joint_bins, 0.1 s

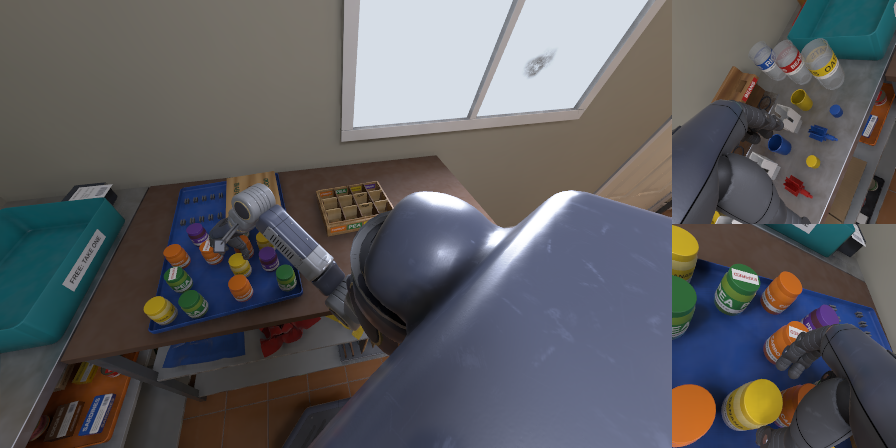R joints 32 28 -27 95 24 -84 -14, 539 -240 107, 0 0 -100, 96 27 0, 56, tips 15 11 125, 23 82 125, 6 82 125, -10 40 66, -22 39 60. L joints 78 83 -52 112 74 -98 32, 429 356 346, 0 0 -100, -99 -15 0, 96, tips 15 12 123, 21 -106 124, 4 -106 125, -13 -107 122, -28 -104 102. Torso joints 621. Base. Head -56 47. Camera 78 -65 662, 38 -56 -73, -83 -56 0

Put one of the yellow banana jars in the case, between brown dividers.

128 125 128 126 127 132 127 149 128 128 128 128 128 128 128 128 128 128 128 128 128 128 128 128 128 128 128 128 128 128 255 128 128 128 128 128 128 128 128 128 128 128 128 128 128 128 128 128 128 128 128 128
